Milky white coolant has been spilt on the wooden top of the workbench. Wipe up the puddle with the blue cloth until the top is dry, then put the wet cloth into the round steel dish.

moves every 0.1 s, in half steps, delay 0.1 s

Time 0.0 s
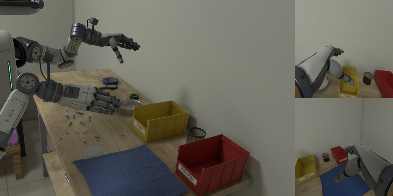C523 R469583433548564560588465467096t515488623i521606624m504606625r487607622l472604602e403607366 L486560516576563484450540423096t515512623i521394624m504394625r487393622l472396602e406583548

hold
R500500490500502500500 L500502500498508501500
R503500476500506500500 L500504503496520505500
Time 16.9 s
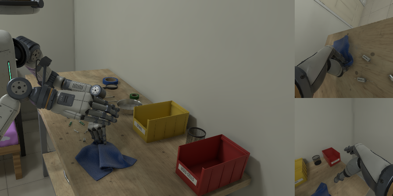C523 R471583418554564554584466457096t515488623i521606624m504606625r487607622l472604602e397606358 L460655489529596493513503599000t515468623i521452625m504454625r488453622l472414610e391606536

L492504523
L500504503
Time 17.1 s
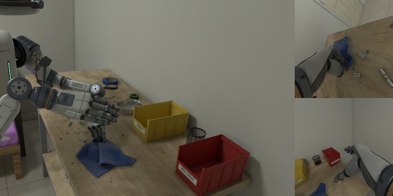C523 R471583418554564554584466457096t515488623i521606624m504606625r487607622l472604602e397606358 L459656492529595493513503599000t515468623i521452625m504454625r488453622l472414610e389605537

L507504483
L517504461
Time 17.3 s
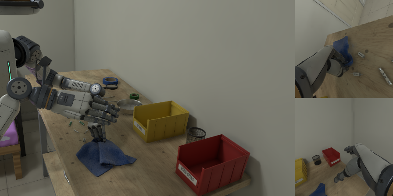C523 R471583418554564554584465457096t515488623i521606624m504606625r487607622l472604602e397606358 L460656492529596494513503599000t515469623i521453625m504454625r488453622l472414610e389605537

L525504446t505464483
L529502433
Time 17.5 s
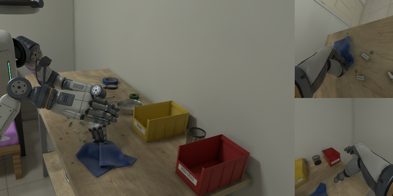C523 R471583418554564554584465457096t515488623i521606624m504606625r487607622l472604602e397606358 L463656486529596494513503599000t515469623i521453625m504454625r488453622l472414610e394607535

L530502428
L527502430
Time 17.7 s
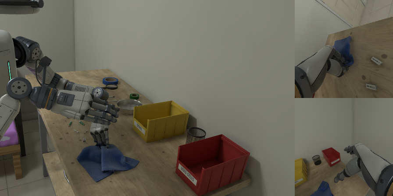C523 R471583418554564554584465457096t515488623i521606624m504606625r487607622l472604602e397606358 L465656480529596494513502599000t515469623i521453625m504454625r488453622l472414610e396608533

L521502439
L511504453
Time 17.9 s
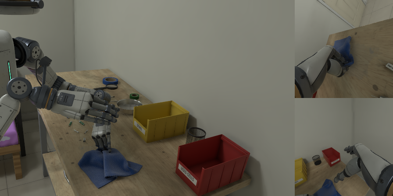C523 R471583418554564554584465457096t515488623i521606624m504606625r487607622l472604602e397606358 L469656472529596494513502599000t515469623i521453625m504454625r488453622l472414610e402612528

L504504468
L500502483
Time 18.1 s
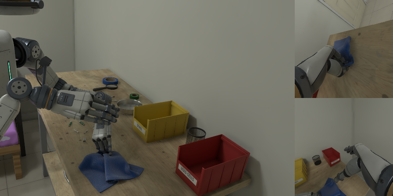C523 R471583418554564554584465457096t515488623i521606624m504606625r487607622l472604602e397606358 L469656469529596494512502599000t515469623i521453625m504454625r488453622l472414610e403612527

hold
hold
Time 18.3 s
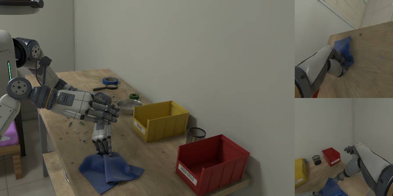C523 R471583418554564554584465457096t515488623i521606624m504606625r487607622l472604602e397606358 L469656468529596494512502599000t515469623i521453625m504454625r488453622l472414610e404613526

hold
L486504498
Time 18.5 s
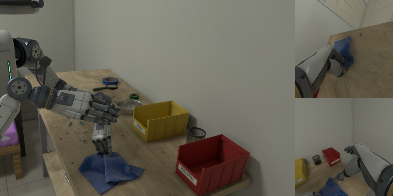C523 R471583418554564554584465457096t515488623i521606624m504606625r487607622l472604602e397606358 L469656468529596494512503599000t515469623i521453625m504454625r488453622l472414610e404613526

L471504496
L457504505
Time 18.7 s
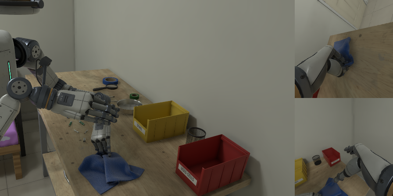C523 R471583418554564554584466457096t515488623i521606624m504606625r487607622l472604602e397606358 L468656467529595494512503599000t515469623i521453625m504454625r488453622l472414610e403613526

L452504519
L450504533
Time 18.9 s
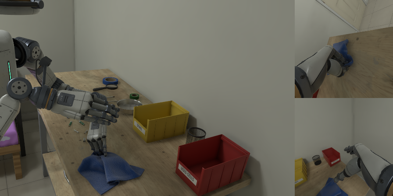C523 R471583418554564554584466457096t515488623i521606624m504606625r487607622l472604602e397606358 L463656468529595494512503599000t515469623i521452625m504454625r488453622l472414610e400612528

L447504542
L448504548
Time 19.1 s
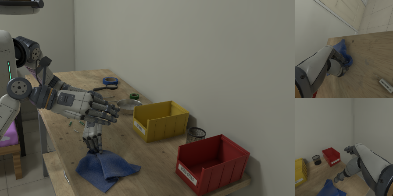C523 R471583418554564554584466457096t515488623i521606624m504606625r487607622l472604602e397606358 L458656472529595493512503599000t515468623i521452625m504454625r488453622l472414610e395610531

L450506550
L456504545
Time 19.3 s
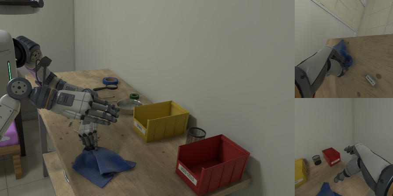C523 R471583418554564554584466457096t515488623i521606624m504606625r487607622l472604602e397606358 L453656477529595493513503599000t515468623i521452625m504454625r488453622l472414610e389607535

L461504542
L471504535
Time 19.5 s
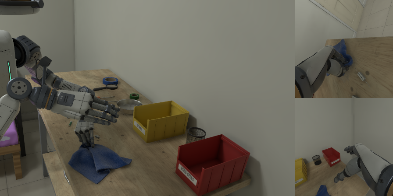C523 R471583418554564554584466457096t515488623i521606624m504606625r487607622l472604602e397606358 L447656482529595493513503599000t515468623i521452625m504454625r488453622l472414610e381602539

L480504524
L489504512
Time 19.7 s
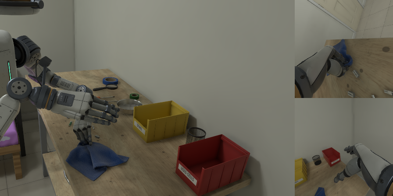C523 R471583418554564554584466457096t515488623i521606624m504606625r487607622l472604602e397606358 L446656485529595493513503599000t515468623i521452625m504454625r488453622l472414610e380601539

hold
L503504493
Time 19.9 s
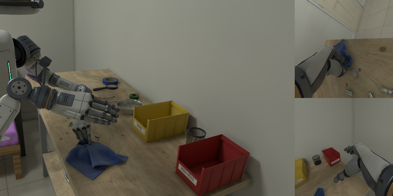C523 R471583418554564554584466457096t515488623i521606624m504606625r487607622l472604602e397606358 L445656485529595493513503599000t515468623i521452625m504454625r488453622l472414610e378601539

L511504478
L523504457
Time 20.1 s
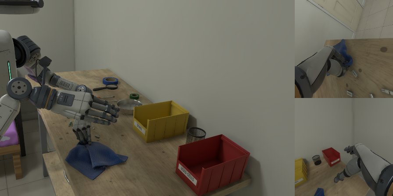C523 R471583418554564554584465457096t515488623i521606624m504606625r487607622l472604602e397606358 L446656484529596493513503599000t515469623i521453625m504454625r488453622l472414610e379601539

L534504440
L535502439
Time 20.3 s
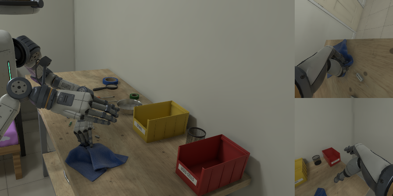C523 R471583418554564554584465457096t515488623i521606624m504606625r487607622l472604602e397606358 L449656479529596494513503599000t515469623i521453625m504454625r488453622l472414610e383603538

L528502453
L517502471
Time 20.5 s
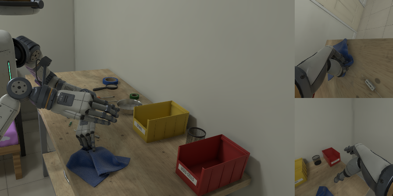C523 R471583418554564554584465457096t515488623i521606624m504606625r487607622l472604602e397606358 L452656473529596494513502599000t515469623i521453625m504454625r488453622l472414610e388606536

hold
hold
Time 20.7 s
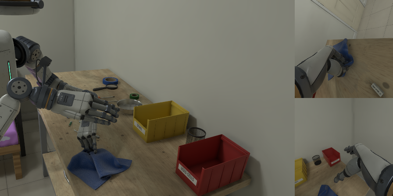C523 R471583418554564554584465457096t515488623i521606624m504606625r487607622l472604602e397606359 L454656471529596494513502599000t515469623i521453625m504454625r488453622l472414610e391608534

L499504498
L500500500
